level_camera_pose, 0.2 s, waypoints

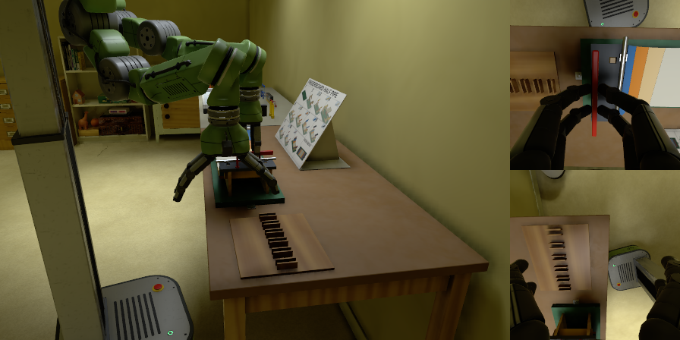R -56 319 656, 1 100 -2, -99 0 -16, 126, tips 19 -96 131, 18 96 132, -18 96 133, -18 -96 132. L -16 331 952, 0 100 0, -14 1 99, 7, tips 19 11 147, 18 -12 147, -18 -11 146, -18 11 146. Base. Camera 1259, 0 37 93, 100 0 0
R486580414501600498401500484126t500500500i500500500m500500500r500500500 L496583488500600500486501599007t500500500i500500500m500500500r500500500 B500500500

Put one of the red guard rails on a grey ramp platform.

Rt500501500r500501501 L496581488500600500486501599016t500506500i500495500m500494500r500506500
